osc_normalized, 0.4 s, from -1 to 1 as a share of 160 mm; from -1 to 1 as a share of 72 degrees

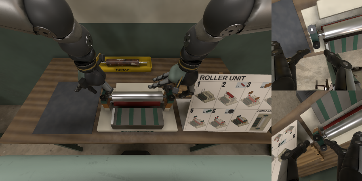R 386 -161 171, -1 0 -100, 45 89 0, 39, tips 0 -29 145, 23 100 131, 0 27 146, -23 98 133. L 385 147 172, 1 0 -100, -32 -95 0, 39, tips 0 29 145, 23 -100 132, 0 -28 146, -23 -97 134. Base. Head 0 55. Camera 128 0 558, 57 0 -82, 0 -100 0

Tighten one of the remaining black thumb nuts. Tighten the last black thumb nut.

[-0.144, 0.112, 0.412, -0.001, 0.000, 0.076, -0.16, 0.000, -0.088, 0.000, 0.000, 0.004, -0.006, 0.000, 0.088, 0.000, 0.000, -0.010, 0.009, -0.143, -0.003, 0.418, 0.000, 0.000, 0.000, -0.15, 0.000, 0.090, 0.000, 0.000, 0.007, 0.004, 0.000, -0.088, 0.000, 0.000, 0.000, 0.006, 0.000, 0.000, 0.000, 0.000, 0.000]
